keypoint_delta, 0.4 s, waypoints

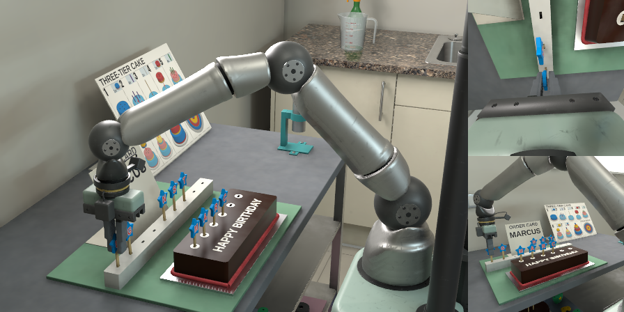R -231 718 1250, 0 100 0, 93 0 -36, 11. Camera 1688, 0 39 92, 100 0 0

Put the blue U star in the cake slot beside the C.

R500491500504500498496500502
